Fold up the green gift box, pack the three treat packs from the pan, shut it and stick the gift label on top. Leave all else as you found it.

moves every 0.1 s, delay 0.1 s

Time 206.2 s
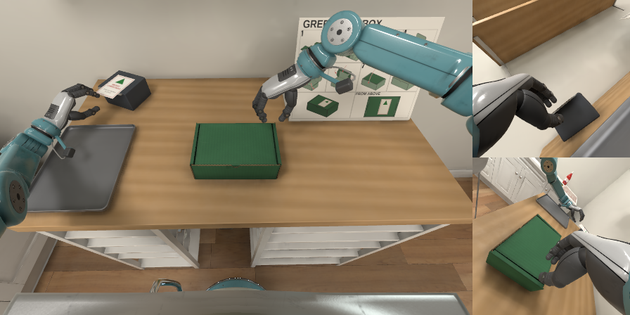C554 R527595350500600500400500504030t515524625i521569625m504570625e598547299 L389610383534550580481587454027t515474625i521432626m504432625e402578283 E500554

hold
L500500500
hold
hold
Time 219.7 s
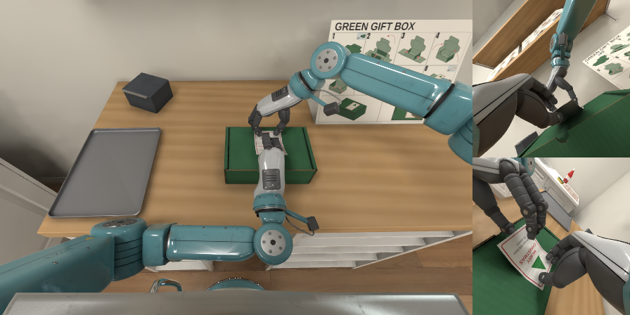C554 R525607348500600501400499504030t515524624i521569625m504569625e597555298 L523601327511550586505586449020t516471625i521436625m504436625e445602274 E500554

R501507500m500502501 L479499491500512500500e458496504
Rt500502500 L468497496500509500500t499500500
L458493504499506501500
Rt500501500i500499500m500501500 L452490511498504503500
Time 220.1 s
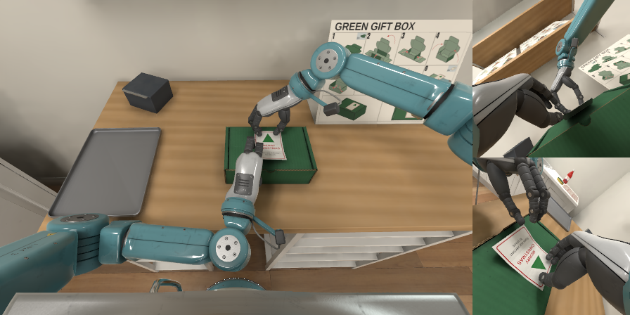C554 R525607348499600501400499504030t515524624i521569625m504569625e597555298 L510599324523551583497586449020t515471625i521436625m504436625e425599275 E500554

Rt500505500i500497500m500499500 L450488516498503504500e444473503
Rt501508499i500495499m500498500 L449486519498503505500e444466502
R501502499t501507499 L449486521497503505500e445462498
R501496499t500506499i500498499 L450485521497503505500
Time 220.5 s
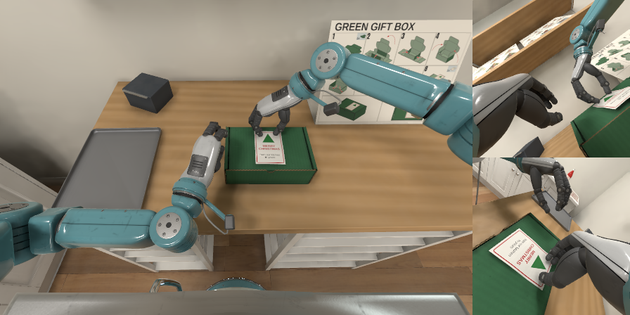C554 R525607348500600500400500504023t515528624i521565625m504567625e597555298 L489594331523555580488583446020t515471625i521436625m504436625e401586275 E500554

R500492487t500501500i500501500m500501500e511492496 L464489515498502504500
R500493470t499494501i500505501m500502500 L485495506
R501502469
R501510483t500496501 L501500500
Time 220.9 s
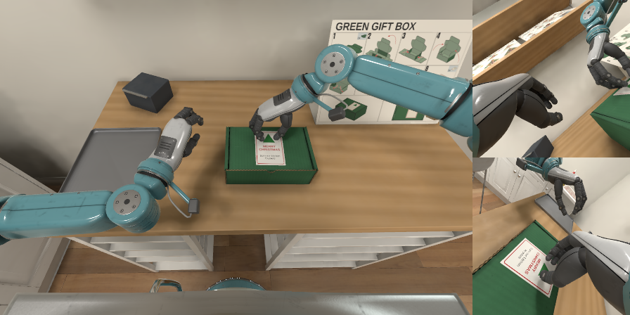C554 R525605340500600501400500504026t515527624i521567625m504568625e602552296 L480591335523558579484582445020t515471625i521436625m504436625e392578273 E500554

R500512495
R499508499
R500502499
R501495499
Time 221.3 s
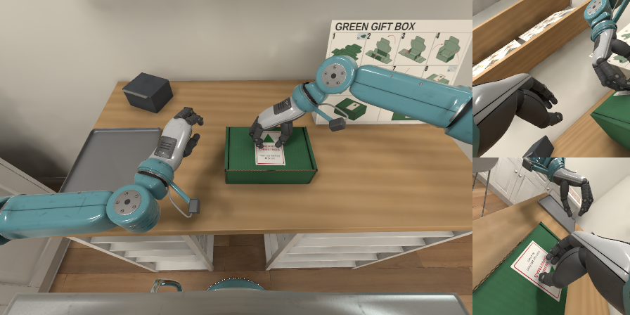C554 R525607338500600501400500504030t514524624i521569625m504569625e604554295 L480591335523557579484582445020t515471625i521436625m504436625e392578273 E500554

R500491487
R500492470
R500502469
R500511483
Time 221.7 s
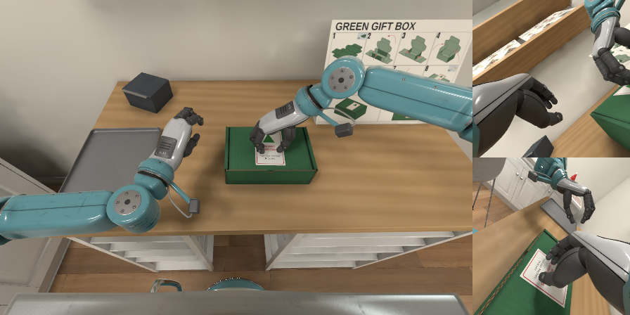C554 R525605329500600501400500504030t515525624i521569625m504569625e609553291 L480591335523557579484582445020t515471625i521436625m504436625e392578273 E500554

R500512495e502502498
R500508499
hold
R500506500
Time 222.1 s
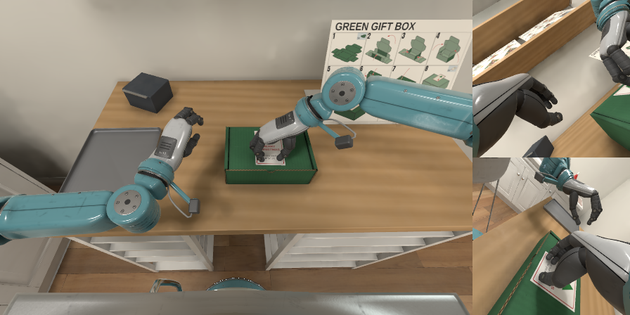C554 R525607327500600500400500504030t515524624i521569625m504569625e609553291 L480591335523557579484582445020t515471625i521436625m504436625e392578273 E500554

hold
hold
R502492500t500496500i500504500m500504500
R505479500t500489500i500512500m500511501
R515472502500503501500
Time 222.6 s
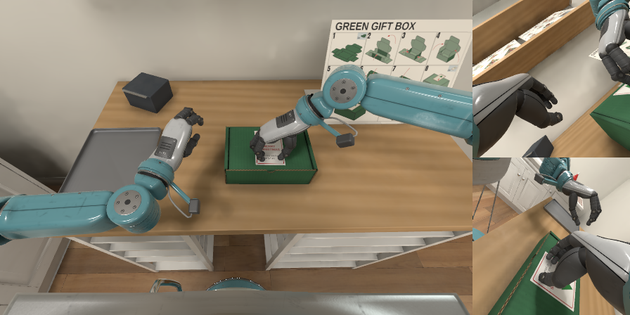C554 R526603327500600500400500504039t515520624i521574625m504574625e610551290 L480591335523558579484582445020t515471625i521436625m504436625e392578272 E500554

R528476502500505502500t500494500i500506500m500506500
R542481502500506503500i500501500
R551485503500507503500i500499500
R554487504500508503500e530490465
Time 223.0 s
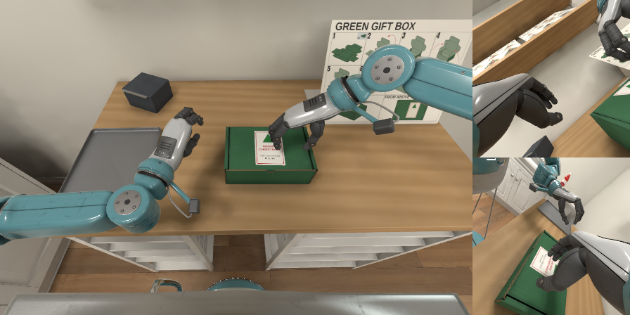C554 R542595328496600501401496513051t515514624i521580625m504579625e621548280 L480591335523557579484582445020t515471625i521436625m504436625e392578273 E500554

R555487504501508503500
R555487504501508503500
R551489503500508503500
R532493502
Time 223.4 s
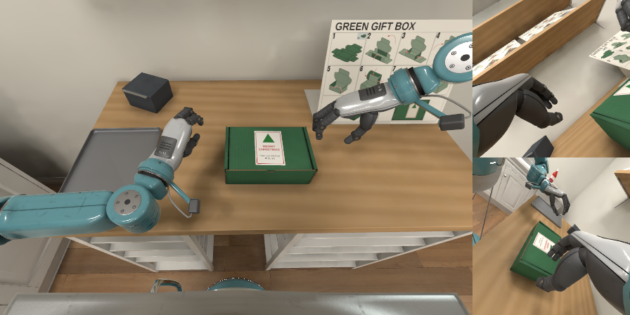C554 R565589330492600502403491525050t515514624i521579625m504579625e631545266 L480591335523557579484582445020t515471625i521436625m504436625e392578273 E500554

R511497501500502500500
hold
hold
hold
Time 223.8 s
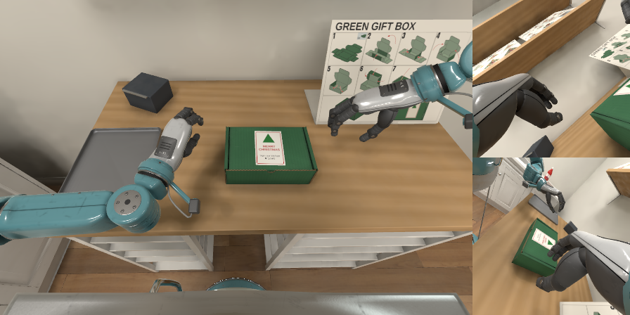C554 R567588330492600503404491526050t515514624i521579625m504579625e632544264 L480591335523557579484582445020t515471625i521436625m504436625e392578273 E500554

hold
hold
hold
hold
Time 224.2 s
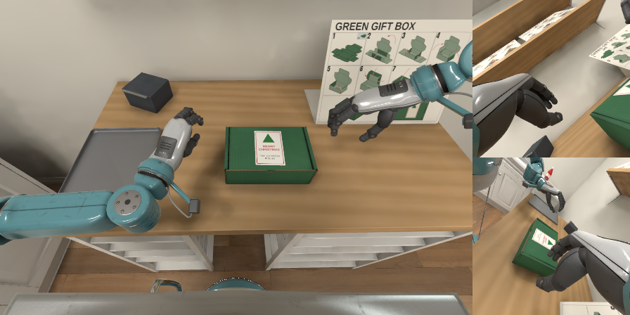C554 R567588330492600503404491526050t515514624i521579625m504579625e632544264 L480591335523557579484582445020t515471625i521436625m504436625e392578273 E500554

hold
hold
hold
hold
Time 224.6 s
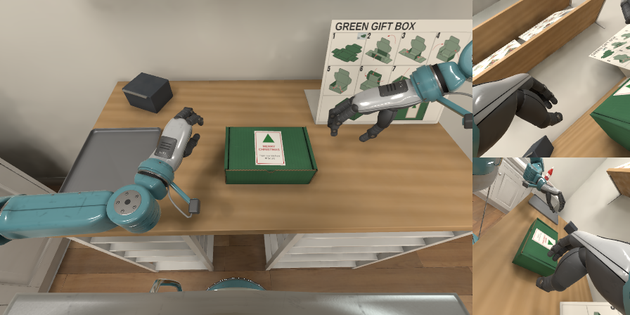C554 R567588330492600503404491526050t515514624i521579625m504579625e631544264 L480591335523557579484582445020t515471625i521436625m504436625e392578273 E500554

done
